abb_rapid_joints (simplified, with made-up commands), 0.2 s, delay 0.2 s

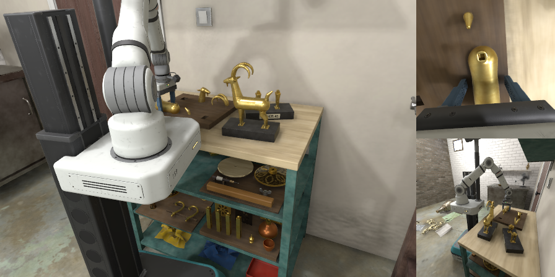R joints -108 45 102 0 34 -53, -110 517 44, 0 0 -100, -32 -95 0, 74. Torso joints 525. Base. Camera 451 -588 497, -28 84 -46, 96 29 -6
MoveAbsJ [-108.2,44.5,101.8,0.0,33.7,-53.1], v10, fine, tool0;
g_MoveTo 73.8;
Set_torso [525.1];
Set_base [0.0,0.0,0.0];

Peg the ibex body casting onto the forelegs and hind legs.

MoveAbsJ [-108.2,44.5,101.9,0.0,33.6,-53.1], v10, fine, tool0;
g_MoveTo 35.8;
Set_base [0.1,0.0,0.0];
